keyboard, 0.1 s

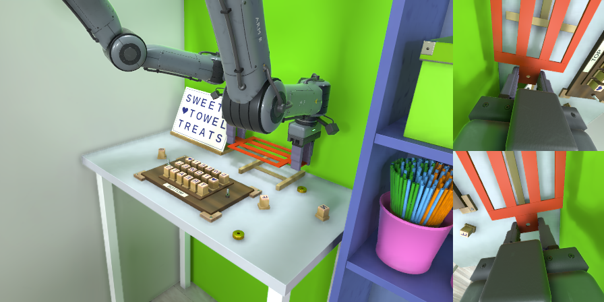R 231 427 911, 1 100 0, 69 -1 72, 40. L 49 427 1083, 0 100 0, -69 0 -73, 40. Base. Camera 495, 2 40 92, 100 -4 0

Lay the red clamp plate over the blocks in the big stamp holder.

R> a14 s8 x40 L> a14 s9 x40
